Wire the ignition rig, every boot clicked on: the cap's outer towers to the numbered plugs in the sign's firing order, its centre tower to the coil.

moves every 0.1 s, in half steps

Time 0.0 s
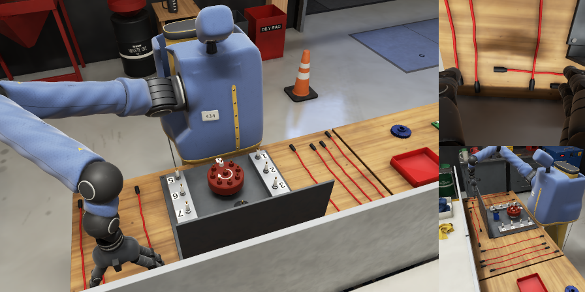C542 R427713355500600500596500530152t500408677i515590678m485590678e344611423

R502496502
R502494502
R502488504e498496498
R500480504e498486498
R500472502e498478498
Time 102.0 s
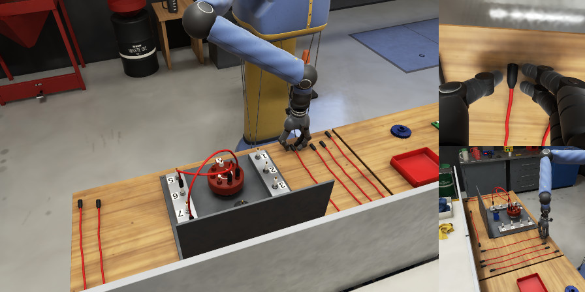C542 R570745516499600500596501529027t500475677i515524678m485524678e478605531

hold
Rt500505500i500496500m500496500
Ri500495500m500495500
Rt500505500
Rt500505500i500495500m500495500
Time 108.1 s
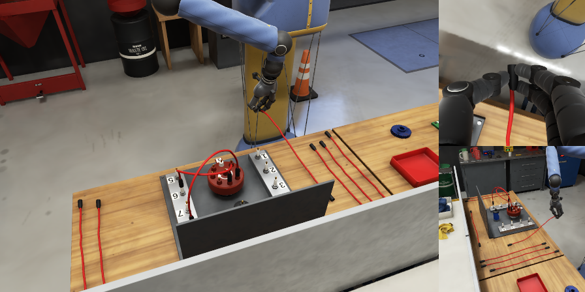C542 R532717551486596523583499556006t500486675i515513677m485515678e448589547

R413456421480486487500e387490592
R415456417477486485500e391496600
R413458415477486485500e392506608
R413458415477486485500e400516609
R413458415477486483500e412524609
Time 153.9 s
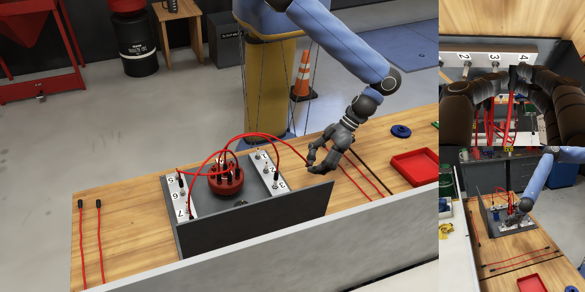C542 R571707451444580478528494404007t500486676i515516677m485515678e545583524

R447410458498506510500e520452509
R436430446496496512500t500532481i500476489m500472486e506474504
R422458437497486516500t500527486i500480492m500476489e492490502
R414476429495476518500t500524487i500483493m500479490e476508495
R406492431493474522500t500528485i500480492m500476489
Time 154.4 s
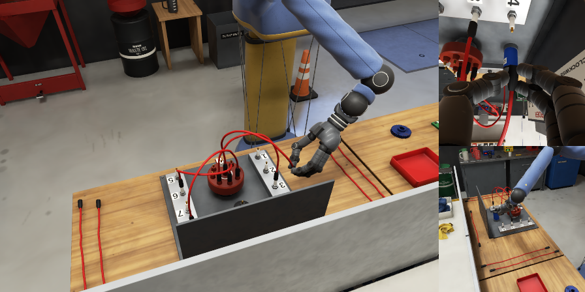C542 R553693435437573472537496407007t500486676i515516677m485515678e542573525

R400500439491478526500t500531482i500477490m500473487
R402506451489486528500t500534480i500474488m500471485
R407512463489492526500
R415516473491496522500e488564488
R423520483493500518500e484570489
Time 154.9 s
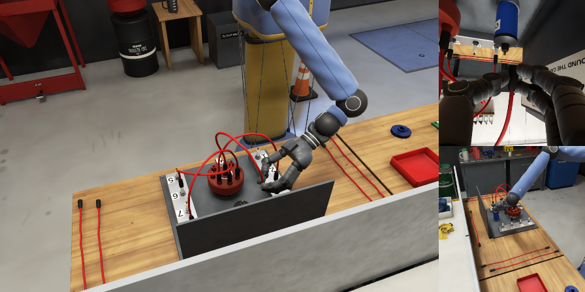C542 R524696421425553460547499412007t500486676i515516677m485515678e537581523

R434520488494502514500e482564493
R444520490496500510500
R456518493496500506500t500530483i500478490m500474487
R466512495t500525487i500483493m500478490
R480506499498500502500t500524487e486532498
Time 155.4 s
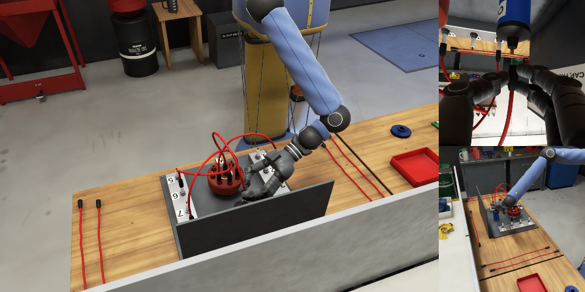C542 R511701418422547459546500411007t500486676i515516677m485515678e532591522

R488502500e486532498
R494500502
hold
hold
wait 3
R502494504
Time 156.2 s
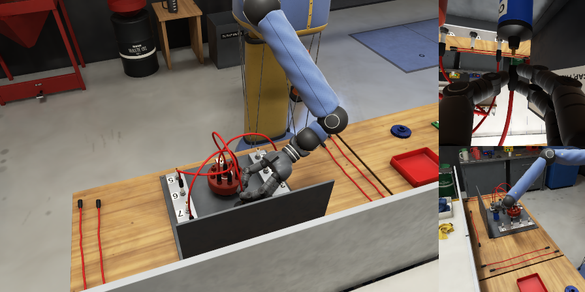C542 R509702417421546459546500411007t500485676i515516677m485515678e529593522

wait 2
R500496504
hold
R502498504500500502500
R504502506502500506500
R504508506504500510500
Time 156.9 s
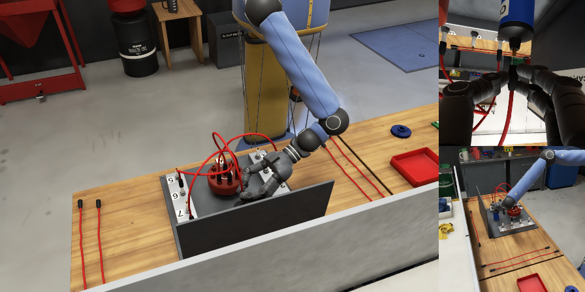C542 R510702418421545460546501411007t500485676i515516677m485515678e531594522

R504516506506500512500
R504522506504500510500
R502520504
R500518504e494548500
R500516504e494546500
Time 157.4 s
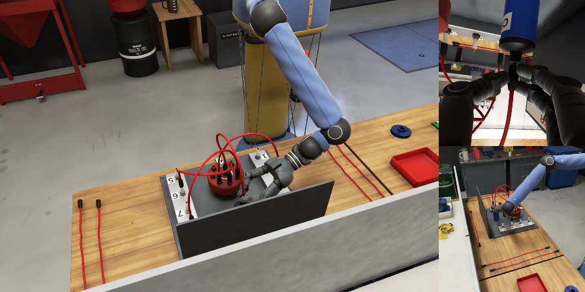C542 R510708418418541461545507411007t500486676i515516677m485515678e534603522

R500518504t500526486i500482493m500476488
R502516504t500529484i500479492m500474487
R502516504t500532481i500477490m500471485
Rt500534479i500473487m500472486
hold
hold
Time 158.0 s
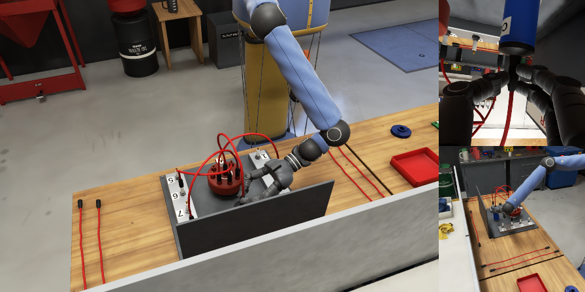C542 R510709418417541461545506411006t500486675i515515677m485515678e535606522

R500500504
R500492504
R500490504
hold
hold
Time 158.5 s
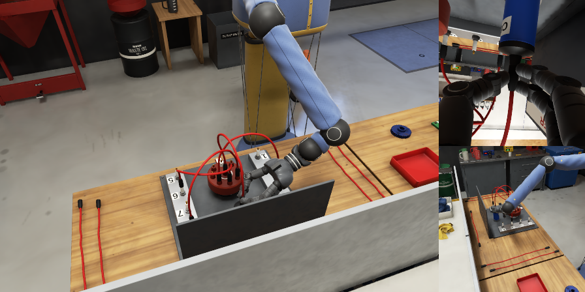C542 R510709418418541461546507411006t500486675i515515677m485515678e534605522

Rt500518491i500486494m500485494
Rt500499500i500499500m500499500
Rt500498500i500501500m500501500
Rt500498500i500503500m500502500
Rt500497500i500503500m500503500
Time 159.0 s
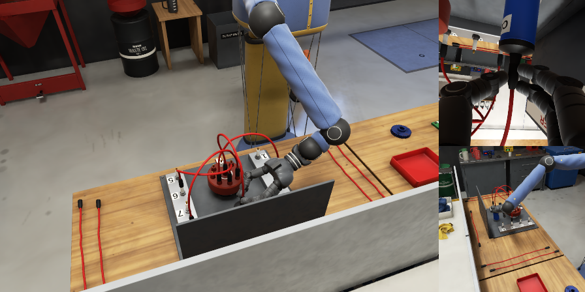C542 R510708418418541461546507411012t500483676i515518678m485517678e533604522

Rt500493500i500507500m500507500
Rt500493500i500508500
Ri500505500
Rt500497501i500501501
R502496504
Ri500499500
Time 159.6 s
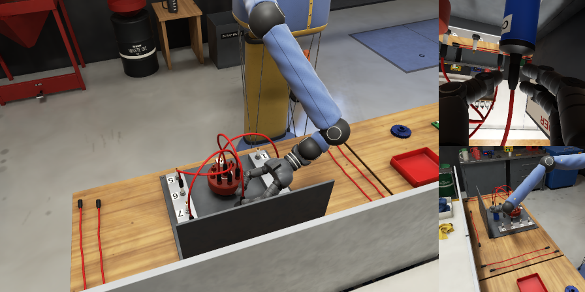C542 R510708418418541461546507411027t500475677i515525678m485524678e534604522

R504496506
R510494508
R518494509
R532496513504496496500e516494499
R551500514506492490500
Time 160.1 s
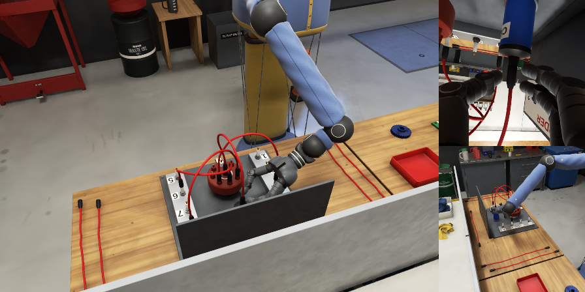C542 R515709420420544460548507412027t500474677i515524678m485524678e535602522

R569502516509486484500
R585508517515480475500
R595514525519476471500
R603512537523472469500e452452504
R606506549525468469500e446450504
